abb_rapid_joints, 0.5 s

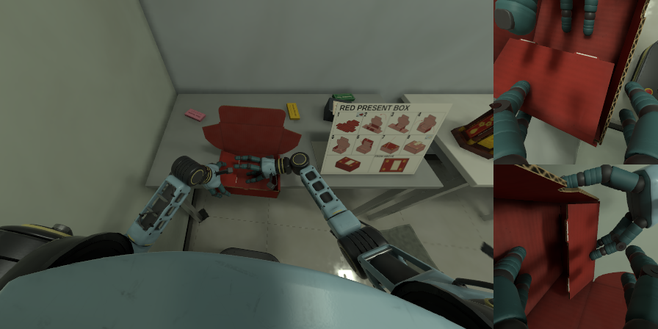R joints 21 9 -33 70 90 -66 -88, 447 69 854, -6 94 -34, -3 34 94, 112, tips 18 -64 131, 19 64 131, -19 65 131, -19 -64 131. L joints -11 21 -17 125 19 -82 42, 401 151 842, 37 -22 -90, -91 -30 -30, 107, tips 19 63 131, 19 -60 132, -19 -63 131, -19 63 131. Torso joints 747. Base. Head 8 58. Camera 117 9 1433, 53 8 -85, 14 -99 0
T_ROB_R: MoveAbsJ [21.3,9.4,-33.4,69.9,90.1,-65.6,-88.2], vmax, fine, tool0;
T_ROB_R: g_MoveTo 111.7;
T_ROB_R: Set_thumb [18.5,-64.3,131.3];
T_ROB_R: Set_index [18.6,64.4,131.3];
T_ROB_R: Set_middle [-18.6,65.0,131.1];
T_ROB_R: Set_ring [-18.6,-64.4,131.2];
T_ROB_L: MoveAbsJ [-10.7,20.5,-16.8,124.9,18.7,-81.7,41.6], vmax, fine, tool0;
T_ROB_L: g_MoveTo 107.1;
T_ROB_L: Set_thumb [18.7,63.3,131.2];
T_ROB_L: Set_index [18.6,-60.0,132.3];
T_ROB_L: Set_middle [-18.6,-62.8,130.8];
T_ROB_L: Set_ring [-18.6,63.1,131.4];
Set_torso [746.6];
Set_base [0.0,0.0,0.0];
Set_head [8.1,57.8];

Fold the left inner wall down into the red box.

T_ROB_R: MoveAbsJ [21.4,8.9,-33.3,67.9,90.5,-65.9,-89.9], vmax, fine, tool0;
T_ROB_R: Set_thumb [16.8,-80.0,123.4];
T_ROB_R: Set_index [18.6,64.7,131.2];
T_ROB_R: Set_middle [-18.6,64.4,130.9];
T_ROB_R: Set_ring [-18.6,-80.3,124.0];
T_ROB_L: MoveAbsJ [-8.2,25.5,-23.2,121.6,19.9,-89.1,32.8], vmax, fine, tool0;
T_ROB_L: g_MoveTo 98.7;
T_ROB_L: Set_thumb [18.7,62.6,131.3];
T_ROB_L: Set_index [18.6,-52.1,134.6];
T_ROB_L: Set_middle [-18.6,-62.9,130.8];
T_ROB_L: Set_ring [-18.6,62.3,131.5];
Set_torso [745.5];
Set_base [0.0,0.1,0.0];
